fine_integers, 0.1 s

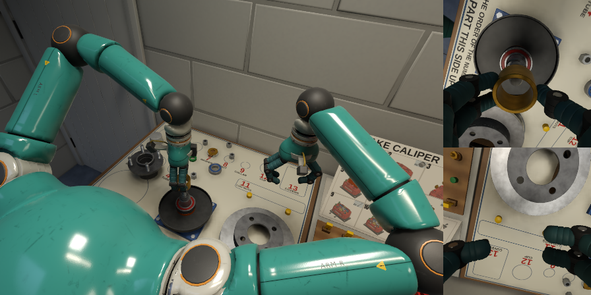R 416 -303 216, -1 0 -100, -33 94 0, 47, tips 0 -33 129, 12 31 130, -12 31 130. L 322 -34 177, 0 1 -100, 94 34 1, 34, tips 0 25 145, 12 -26 146, -12 -26 146. Base. Camera -46 -302 710, 68 29 -67, 43 -90 5
41594,-30347,21584,5308,-30861,-21,4695,0,-3289,12919,1152,3136,13020,-1152,3096,13035,32237,-3403,17683,-17986,-25745,-109,3449,0,2545,14466,1151,-2625,14643,-1151,-2603,14646,0,0,0

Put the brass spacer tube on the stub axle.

41615,-30352,21561,5306,-30858,-23,4710,0,-3295,12909,1152,3102,13003,-1152,3036,12995,32464,-3670,15335,-17832,-25520,152,1922,0,-466,13092,1151,-40,13736,-1151,5,13731,-19,-9,0
